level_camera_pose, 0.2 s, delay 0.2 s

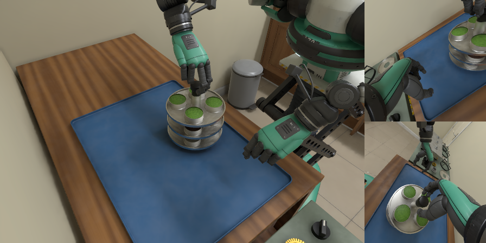R 36 383 549, 1 100 1, 45 1 -89, 43, tips 15 18 125, 24 75 125, 6 75 125, -9 40 63, -22 40 57. L 188 475 387, -10 97 23, 89 -1 45, 31, tips 15 -15 124, 15 -79 125, 6 -43 74, -9 -40 66, -21 -39 60. Camera 1410, -1 69 72, 100 1 0
R509596387501600501545501411043t500500500i500500500m500500500r500500500l500500500 L547619347490597523589499545031t500500500i500500500m500500500r500500500l500500500

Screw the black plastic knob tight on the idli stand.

R509596387501600501592500461023t500512500i500489500m500488500r500500503l501499503 L547619347490597523589499545032
